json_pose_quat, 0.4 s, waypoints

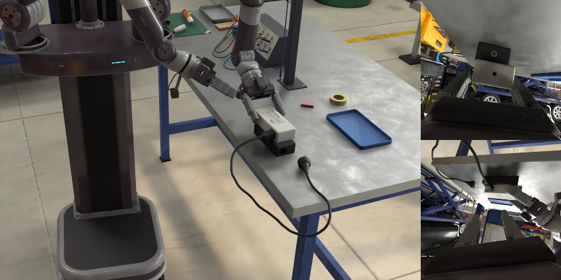R 322 372 192, 18 82 -55, -94 -3 -35, 48. L 271 516 68, 84 17 -52, -21 98 -2, 86. Camera 1734 -12 955, -82 19 -54, 22 98 2
{"right": {"position": [0.322, 0.372, 0.192], "rotation": [0.425, -0.685, 0.552, 0.212], "gripper": 0.048}, "left": {"position": [0.271, 0.516, 0.068], "rotation": [0.488, -0.100, 0.866, 0.043], "gripper": 0.086}}

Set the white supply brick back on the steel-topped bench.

{"right": {"position": [0.323, 0.373, 0.192]}, "left": {"position": [0.309, 0.523, 0.063], "rotation": [0.382, -0.102, 0.918, 0.039]}}
